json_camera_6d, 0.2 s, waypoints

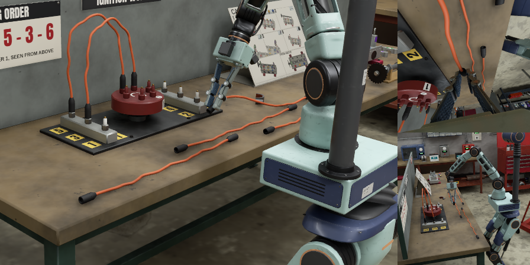R 44 -89 1870, -37 93 -6, 78 27 -57, 17. Base. Camera 659, 5 -94 -35
{"arm": {"position": [0.044, -0.089, 1.870], "rotation": [0.512, 0.261, 0.818, 0.775, 0.271, -0.571], "gripper": 0.017}, "base": [0.000, 0.000, 0.000]}

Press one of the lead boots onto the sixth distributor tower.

{"arm": {"position": [0.035, -0.107, 1.857], "rotation": [0.540, 0.094, 0.837, 0.795, 0.269, -0.543], "gripper": 0.000}, "base": [0.000, 0.000, 0.000]}
